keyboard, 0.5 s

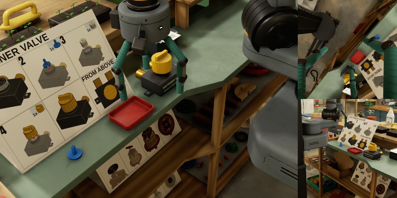R -26 480 621, 1 100 0, -80 0 -60, 128. Base. Camera 712, -4 64 77, 100 6 0

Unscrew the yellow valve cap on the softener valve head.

> d9 f1 w111 e20 x30
